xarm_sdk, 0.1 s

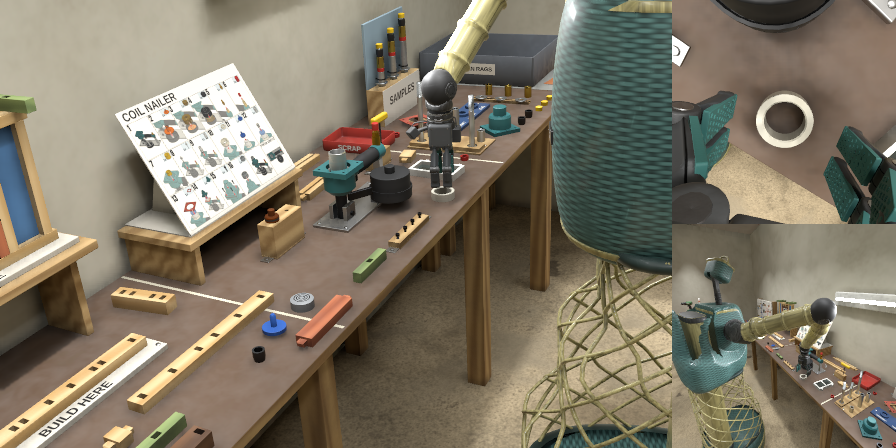R 442 -449 61, 0 0 -100, 1 -100 0, 89. Base. Camera 274 1486 845, 21 -88 -42, -98 -19 -9
arm.set_servo_cartesian([442.4, -449.3, 61.0, -179.9, 0.1, 0.6])
arm.set_gripper_position(675)
base.move(0.0, 0.0, 0.0)

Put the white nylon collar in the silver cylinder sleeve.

arm.set_servo_cartesian([443.2, -449.0, 50.6, -179.9, 0.1, 0.5])
arm.set_gripper_position(524)
base.move(0.1, 0.0, 0.0)
